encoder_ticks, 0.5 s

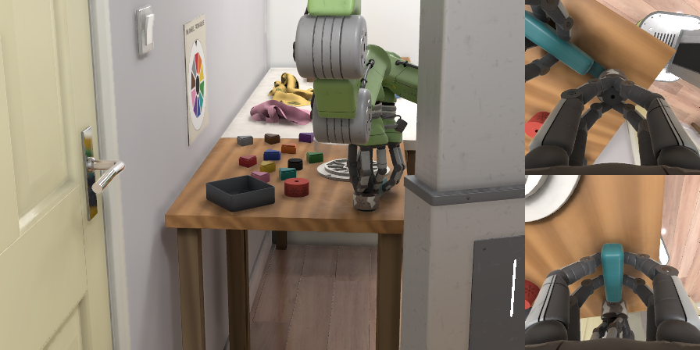R joints -18 12 22 63 57 -131 -170, 481 -27 21, -18 11 -98, -55 -84 0, 20, tips 18 -18 146, 18 19 146, -18 19 146, -18 -18 145. L joints -28 -25 52 77 47 -130 79, 383 37 53, 0 0 -100, -100 -7 0, 0, tips 19 5 147, 18 -5 147, -18 -6 147, -18 6 147. Torso joints 768. Base. Camera -1298 652 591, 94 -22 -28, -23 -97 -2
1845,2183,2297,2760,2694,563,115,20,18,-18,146,18,19,146,-18,19,146,-18,-18,145,1731,1761,2640,2921,2588,566,2950,0,19,5,147,18,-5,147,-18,-6,147,-18,6,147,768,0,0,2048

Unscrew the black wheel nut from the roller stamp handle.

1846,2184,2298,2759,2696,562,117,6,18,17,126,18,-27,116,-18,-27,115,-18,27,113,1726,1699,2766,2819,2541,633,3640,0,19,2,144,18,1,143,-18,1,142,-18,0,143,768,0,0,2048
